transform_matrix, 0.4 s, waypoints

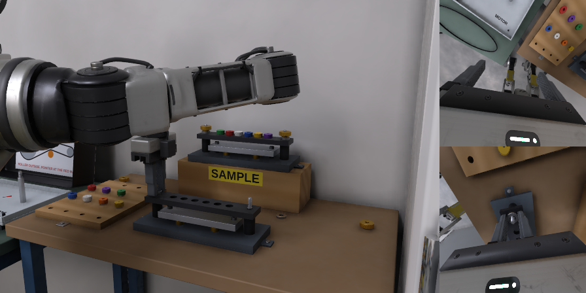R 373 -208 69, 0 0 -100, 94 -34 0, 23. L 367 168 244, 0 0 -100, 0 -100 0, 110. Base. Camera -471 -427 347, 97 9 -21, 9 -100 0
right matrix: 0.337 0.942 0.003 0.373 0.942 -0.337 -0.002 -0.208 -0.001 0.003 -1.000 0.069; gripper: 0.023
left matrix: 1.000 0.001 0.001 0.367 0.001 -1.000 -0.001 0.168 0.001 0.001 -1.000 0.244; gripper: 0.110
base: 0.000 0.000 0.000

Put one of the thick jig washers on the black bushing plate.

right matrix: 0.337 0.942 0.003 0.372 0.942 -0.337 -0.001 -0.208 0.000 0.003 -1.000 0.065; gripper: 0.036
